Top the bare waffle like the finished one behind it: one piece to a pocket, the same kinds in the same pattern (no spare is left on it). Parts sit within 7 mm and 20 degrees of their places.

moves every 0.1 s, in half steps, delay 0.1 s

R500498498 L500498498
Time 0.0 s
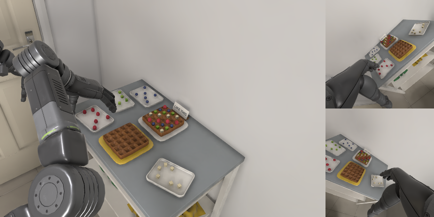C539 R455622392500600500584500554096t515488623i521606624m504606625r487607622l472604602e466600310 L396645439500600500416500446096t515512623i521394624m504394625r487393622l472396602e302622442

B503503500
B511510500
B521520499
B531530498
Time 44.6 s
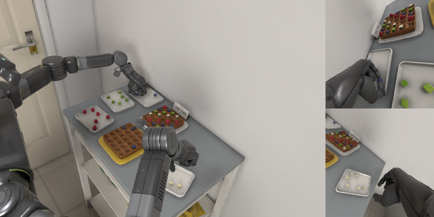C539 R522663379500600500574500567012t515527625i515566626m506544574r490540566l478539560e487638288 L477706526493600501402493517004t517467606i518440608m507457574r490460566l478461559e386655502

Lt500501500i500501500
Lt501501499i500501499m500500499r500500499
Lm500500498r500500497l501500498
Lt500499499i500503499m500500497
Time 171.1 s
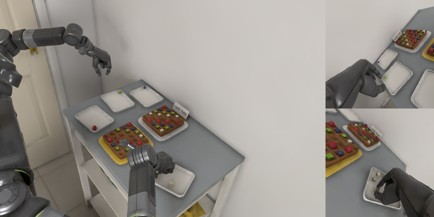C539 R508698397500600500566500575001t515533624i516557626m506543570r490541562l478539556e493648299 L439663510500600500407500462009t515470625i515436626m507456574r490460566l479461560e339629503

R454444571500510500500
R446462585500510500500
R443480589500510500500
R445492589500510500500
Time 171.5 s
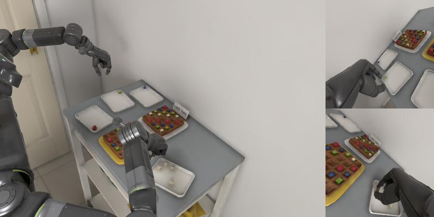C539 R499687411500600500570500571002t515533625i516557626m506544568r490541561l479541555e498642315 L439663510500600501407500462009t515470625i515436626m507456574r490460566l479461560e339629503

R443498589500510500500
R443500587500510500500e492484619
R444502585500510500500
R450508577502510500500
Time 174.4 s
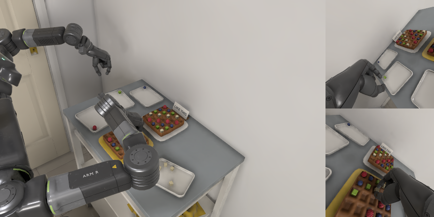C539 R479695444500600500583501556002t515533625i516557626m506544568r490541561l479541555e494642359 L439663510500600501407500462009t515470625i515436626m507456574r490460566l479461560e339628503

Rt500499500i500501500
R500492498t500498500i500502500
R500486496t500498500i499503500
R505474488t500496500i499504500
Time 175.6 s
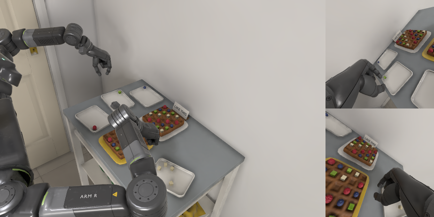C539 R495688423500600501585500553008t515530625i515563625m507543574r490541565l478539559e499640333 L439663510500600501407500462009t515470625i515436626m507456574r490460566l479461560e339628503

R562500417498504500500r500499501
R564506414500504500500
R562514417500504500500
R560526417500504500500
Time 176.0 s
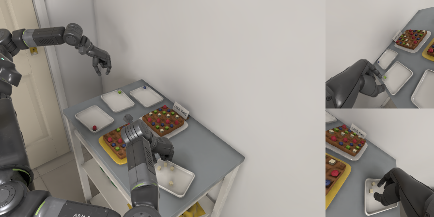C539 R510689403500600500587500550008t515530625i515563625m507544574r490540566l478539559e497642314 L439663510500600500407500462009t515470625i515436626m507456574r490460566l479461560e339628503

R556536423500504500500m500500501
R541532442500504500500
R522518467
R509506485500502498500
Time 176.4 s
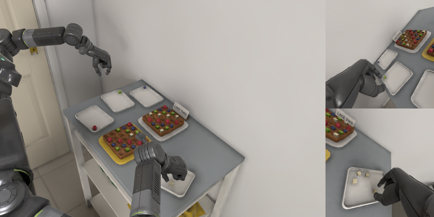C539 R519695390499600500588501548008t515530625i515563625m507543574r490540566l478539559e493646299 L439663510500600501407500462009t515470625i515436626m507456574r490460566l479461560e339628503

hold
hold
hold
hold
hold
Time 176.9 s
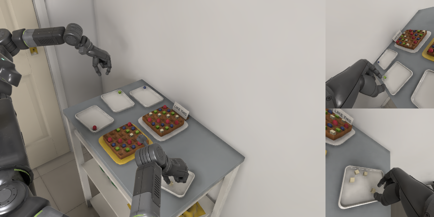C539 R521696389500600500588500547008t515530625i515563625m507544575r490540566l478539559e492647297 L439663510500600501407500462009t515470625i515436626m507456574r490460566l479461560e339628503

hold
hold
hold
R498498500
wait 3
R496510500500498500500t500498499i500502500
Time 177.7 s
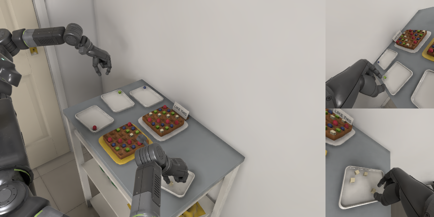C539 R521696389500600500588500547008t515530625i515563625m507544575r490540566l478539559e492647298 L439663510500600501407500462009t515470625i515436626m507456574r490460566l479461560e339628503

R496522500500494500500
R496522500t500499500
R500514498
hold
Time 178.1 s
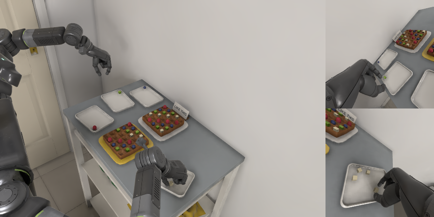C539 R520700389500600500587500549010t515529624i515564625m507544575r490540566l478539559e492648297 L439663510500600501407500462009t515470625i515436626m507456574r490460566l479461560e339628503

hold
hold
R498500500t500506500i500496500
hold
Rt500506500i500496500
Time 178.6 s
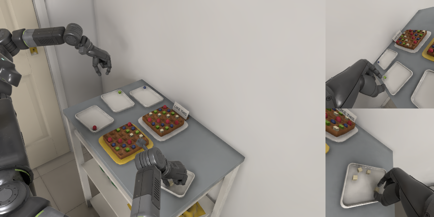C539 R520701389500600500587500549006t515532625i515563625m507544575r490540566l478539559e492649297 L439663510500600501407500462009t515470625i515436626m507456574r490460566l479461560e339628503

Rt500505500i500496500
Rt500505500i500496500
Rt500502499i500498499m500500499
Rt501504498i501496498m500500497r500500498l501500499
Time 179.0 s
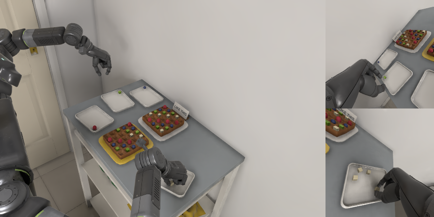C539 R520701389500600500587500549001t515536625i515560626m507544575r490540566l478539559e492649298 L439663510500600501407500462009t515470625i515436626m507456574r490460566l479461560e339628503

Rt501506498i501494498r500500497l501500498
R498492498m500500497r500500497l501500497
R494482502m500500497r500500497
R481462519500498500500
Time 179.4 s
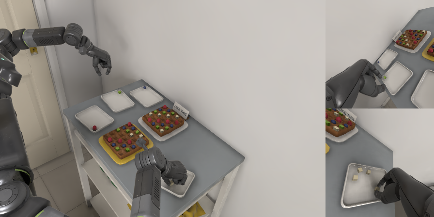C539 R520700389500600500587500549001t515536624i516560625m507544571r490540563l479539557e492649298 L439663510500600501407500462009t515470625i515436626m507456574r490460566l479461560e339628503

R462444538500494500500m500500498r500501498l500501499e514474533
R447438555500494500500e519468551
R437444563500494500500e519470563
R434462570500494500500e518472575
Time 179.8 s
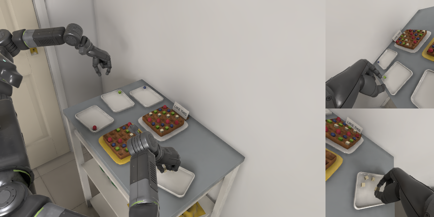C539 R512690398500600500585500552001t515536625i516560625m507544569r490541561l479540555e495644304 L439663510500600501407500462009t515470625i515436626m507456574r490460566l479461560e339629503

R434482570500494500500
R434494568500494500500
R434496568500494500500
R434498568500494500500
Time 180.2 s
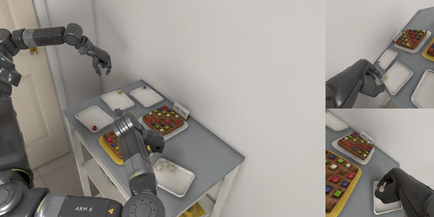C539 R498686413500600500583500556001t515536625i516560625m507544569r490541561l479540555e498640320 L439663510500600501407500462009t515470625i515436626m507456574r490460566l479461560e339628503

R434498568502492500500
R434498568502492500500
R433498566500494502500
R434498568500494502500
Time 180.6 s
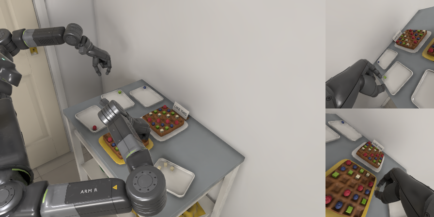C539 R484686428500600500580500560001t515536625i516560625m507544569r490541561l479540555e499639338 L439663510500600501407500462009t515470625i515436626m507456574r490460566l479461560e339628503

R435500566500494500500
R441510561502494500500
R449518551502494500500
R470518530
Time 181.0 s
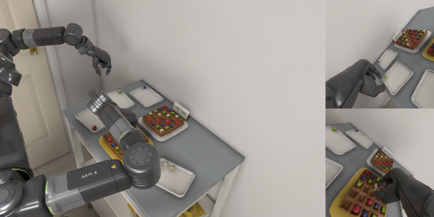C539 R471688442500600500577500563001t515536625i516560625m507544569r490541561l479540555e495638357 L439663510500600501407500462009t515470625i515436626m507456574r490460566l479461560e339628503

R486510509
R498504498
hold
hold
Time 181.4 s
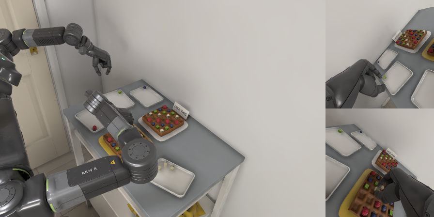C539 R468690445500600500577500564001t515536625i516560625m507544569r490541561l479540555e493640362 L439663510500600501407500462009t515470625i515436626m507456574r490460566l479461560e339628503

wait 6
R500498496
hold
hold
hold
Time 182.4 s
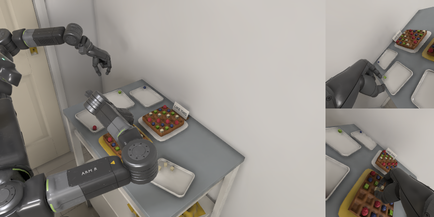C539 R468690445500600500577500564001t515536625i516560625m507544569r490541561l479540555e493640362 L439663510500600500407500462009t515470625i515436626m507456574r490460566l479461560e339628503

R500506498500498500500
R498516498
R498518498500498500500
R498514498
R500508498
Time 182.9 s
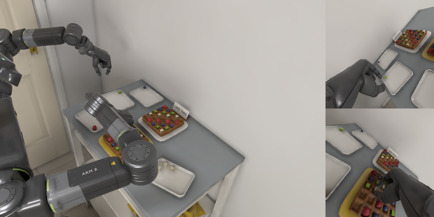C539 R468693445500600500576500565001t515536625i516560625m507544569r490541561l479540555e493641362 L439663510500600500407500462009t515470625i515436626m507456574r490460566l479461560e339628503

hold
hold
hold
R500500496t500503499i500497499
Rt500501500i500499500
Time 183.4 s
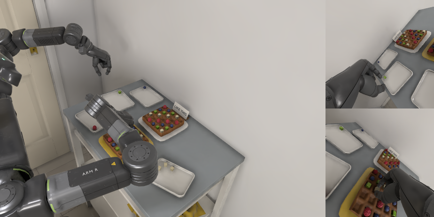C539 R468694445500600500576500565001t515536625i516560625m507544569r490541561l479540555e493642362 L439663510500600501407500462009t515470625i515436626m507456574r490460566l479461560e339628503

R500500498t500499500i500501500
Rt500498500i500502500
R498492498t500498500i500502500
R500486496t500497500i499503500
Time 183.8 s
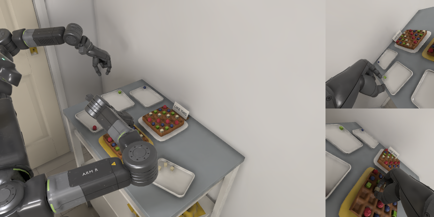C539 R468695445500600500576500565003t515534625i516561625m507544569r490541561l479540555e493642362 L439663510500600501407500462009t515470625i515436626m507456574r490460566l479461560e339628503

R507474490500496500500t500497500m500500501r500500501l500500501
R519468479500492500500i500501500m500500502r500500502l500500502
R538470460500488500500m500499503r500499503
R555482443500486500500m499499503r500499503l500500502
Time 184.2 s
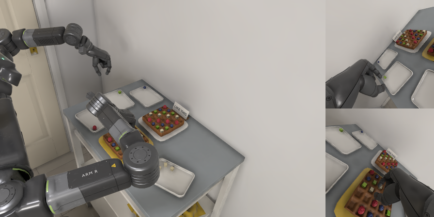C539 R471690442500600500573500568007t515531625i515563625m507544570r490541562l479540556e494640358 L439663510500600500407500462009t515470625i515436626m507456574r490460566l479461560e339628503

R568492432500486500500m499500502r500500502
R572496428500484500500m500500502r500500502l500500501
R572498428500484500500m500501502l500499501
R570500428500484500500
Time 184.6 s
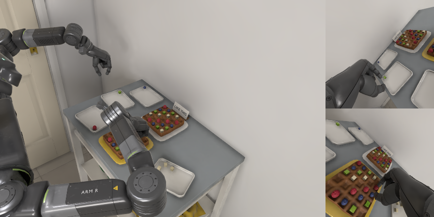C539 R483688431500600500567500575007t515531625i516564625m506543573r490540565l478540558e499640339 L439663510500600501407500462009t515470625i515436626m507456574r490460566l479461560e339628503

R568506430500484500500
R570514430500484500500l501500501
R570526432500484500500
R565536436500484500500
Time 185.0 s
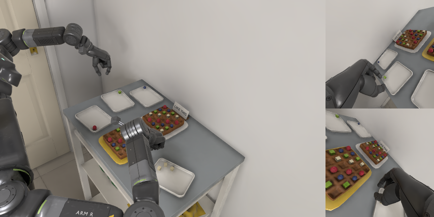C539 R500690414500600500556500583007t515531625i516564625m506544574r490540566l479539559e498644318 L439663510500600500407500462009t515470625i515436626m507456574r490460566l479461560e339628503

R547532451500486500500
R528518468500490500500
R511506487
R502500496
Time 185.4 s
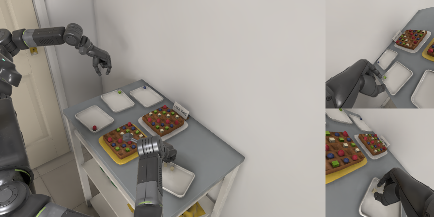C539 R509696406499600500548500587007t515531625i516564625m506544574r490540566l479539560e496648306 L439663510500600501407500462009t515470625i515436626m507456574r490460566l479461560e339628503

hold
hold
R498498498
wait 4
R498498500
hold
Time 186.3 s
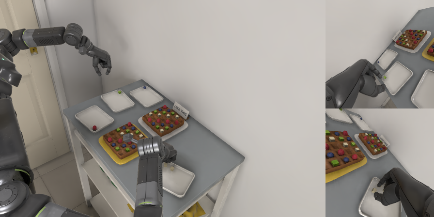C539 R509696406500600500549501587007t515531625i516564625m506544574r490540566l479539560e496648305 L439663510500600501407500462009t515470625i515436626m507456574r490460566l479461560e339628503

hold
hold
R498510498502498500500t500498500i499502500e500498500
R498520498
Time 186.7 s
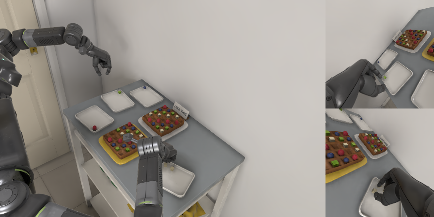C539 R509697406500600500548500587007t515531625i516564625m506544574r490540566l479539560e496648306 L439663510500600501407500462009t515470625i515436626m507456574r490460566l479461560e339628503

R498520498500498500500
R498512498
R500506498
hold
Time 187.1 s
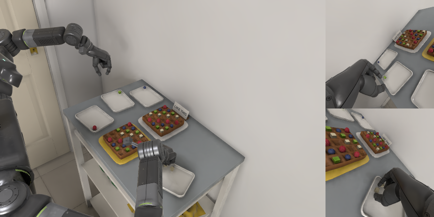C539 R509701406499600500547501588010t514529625i515565625m506544574r490540566l479539560e496649306 L439663510500600501407500462009t515470625i515436626m507456574r490460566l479461560e339629503

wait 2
R498498498t501506500i501495500
hold
R498500498t501506500i501494500
Rt500506500i500495500
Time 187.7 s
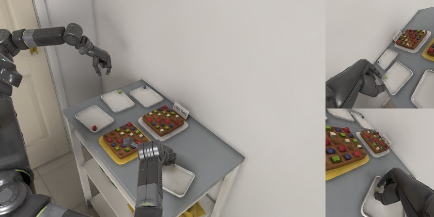C539 R509701406499600500547500588006t515532625i515563626m506544574r490540566l479539560e496649306 L439663510500600501407500462009t515470625i515436626m507456574r490460566l479461560e339629503

Rt500502500i500498500
Rt500504498i500495498m500500498r500500499l500500499
Rm500500497r500500498l500500498
R500498498t500507498i501493498m500500497r500500497l500500497
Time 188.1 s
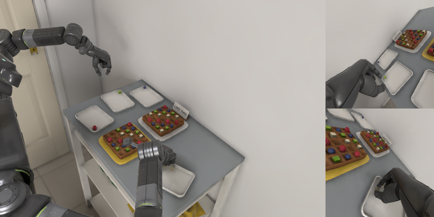C539 R509701406500600500547500588001t515535625i516560626m506544574r490540566l479539560e496649306 L439663510500600501407500462009t515470625i515436626m507456574r490460566l479461560e339629503

R500492498i501494499m500500497r500500497
R500482498
R498462500m500500497r500501498l500501498
R492444504500502500500
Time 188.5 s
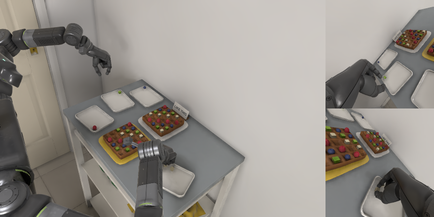C539 R509700406499600500547500588001t515536625i516559626m506544570r491540562l479539557e496648306 L439663510500600501407500462009t515470625i515436626m507456574r490460566l479461560e339629503

R471438518500506500500
R450444535500512500500
R429462552500516498500
R415480565500518500500
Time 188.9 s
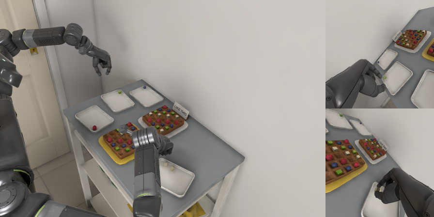C539 R505690409499600500550500587001t514536625i516559626m506544568r491541561l479540555e497644310 L439663510500600501407500462009t515470625i515436626m507456574r490460566l479461560e339629503

R412492569500518500500
R411498567500516500500e504478608
R409500565500516500500
R411498565500518500500
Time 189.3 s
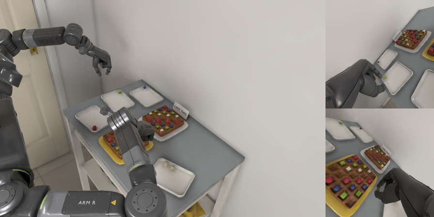C539 R486686424500600500562500579001t514536625i516559626m506544568r491541561l479540555e499640330 L439663510500600501407500462009t515470625i515436626m507456574r490460566l479461560e339629503

R411498565500518500500
R413500565502516500500
R421510558502516500500t502506498
R434518546500516500500
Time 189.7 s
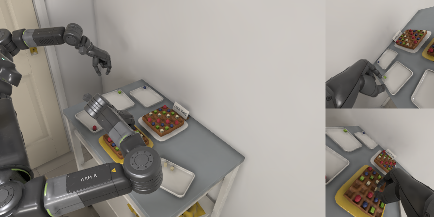C539 R467686439500600500571500570001t514536625i516559626m506544568r491541561l479540555e495636355 L439663510500600501407500462009t515470625i515436626m507456574r490460566l479461560e339628503

R457516526500512500500
R481510511
R498504500
hold
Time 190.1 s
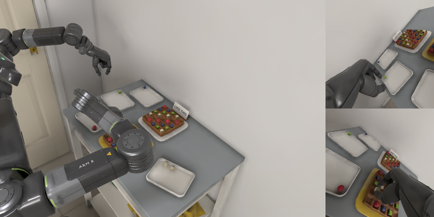C539 R458690446500600500577500564001t516536624i516559626m506544568r491541561l479540555e490637368 L439663510500600500407500462009t515470625i515436626m507456574r490460566l479461560e339628503

hold
hold
hold
hold
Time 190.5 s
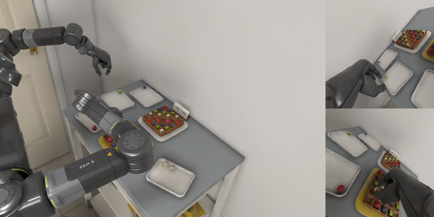C539 R458690446500600500577500564001t516536624i516559626m506544568r491541561l479540555e490637368 L439663510500600501407500462009t515470625i515436626m507456574r490460566l479461560e339628503

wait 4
R500498496
hold
hold
hold
R500508498
R498518500
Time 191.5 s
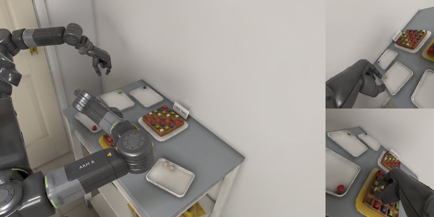C539 R458690446500600500576500564001t516536624i516559626m506544568r491541561l479540555e490637368 L439663510500600501407500462009t515470625i515436626m507456574r490460566l479461560e339628503

R498520500
R498514498
R500506496
hold
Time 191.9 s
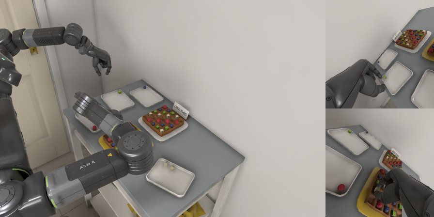C539 R458694446500600500577500564001t516536624i516559626m506544568r491541561l479540555e490639369 L439663510500600500407500462009t515470625i515436626m507456574r490460566l479461560e339628503

R500498498t500506499i501493498
hold
hold
hold
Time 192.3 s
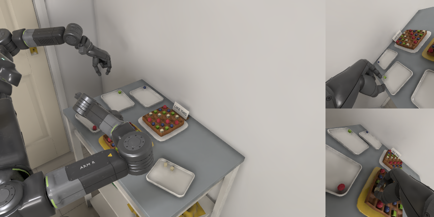C539 R458694446500600500576500564001t515535625i516559626m506544568r491541561l479540555e490640369 L439663510500600501407500462009t515470625i515436626m507456574r490460566l479461560e339628503

Rt500503499i500497499
R500500496t500500499i500499500
Rt500499500i500501500
Rt500499500i500502500
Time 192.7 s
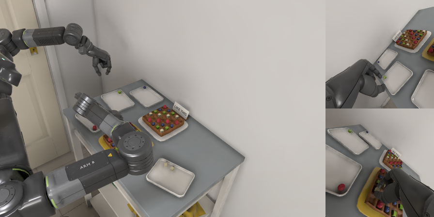C539 R458694446500600500576500564002t515534625i516559626m506544568r491541561l479540555e490640369 L439663510500600501407500462009t515470625i515436626m507456574r490460566l479461560e339628503

R500492498t500498500i500503500
R500486498500502500500t500497500i499503500
R508474492500506500500t500496500i499504500m500500502r500500502l500500502
R521466483500510500500t500498500i499502500l500499503
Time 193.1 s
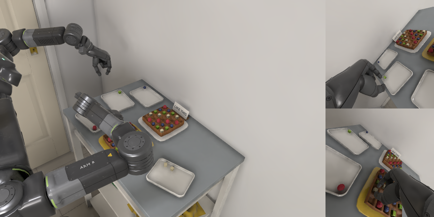C539 R458694446500600500577500564006t515532625i516561626m506544568r491541561l479540555e490639369 L439663510500600500407500462009t515470625i515436626m507456574r490460566l479461560e339628503

R546472467500516500500m500500502r500500504
R568482454500520500500i500500499m500500502r499500502l500499502
R581492446500524500500m500500502r499500502
R583496445500524500500m500500502l500500501
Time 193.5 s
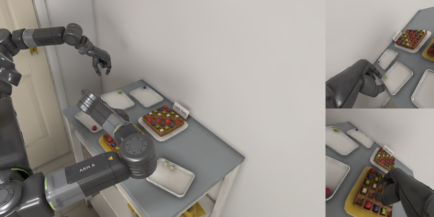C539 R467688440500600500583500555008t515530625i515563626m506544571r490540565l478539558e493636361 L439663510500600500407500462009t515470625i515436626m507456574r490460566l479461560e339628503

R585498445500524500500m500500502r500500501
R585498445500524500500
R585498443500524500500m500499501l501500501
R585500443500524500500
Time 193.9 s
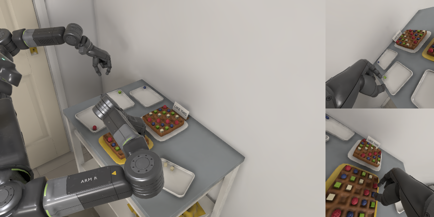C539 R485688429500600500592500540008t515530625i515563625m506544573r490540566l478539559e497637347 L439663510500600500407500462009t515470625i515436626m507456574r490460566l479461560e339628503

R583506445500522500500
R583514445500524498500
R581528446500524498500
R577536450500522500500
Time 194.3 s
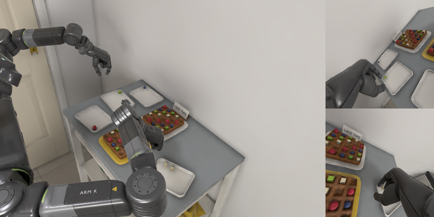C539 R503690418499600500597500524008t515530625i515563625m507543574r490540566l479539560e499639335 L439663510500600501407500462009t515470625i515436626m507456574r490460566l479461560e339628503

R556530461500518500500
R533518476500514498500
R513506489500508498500
hold
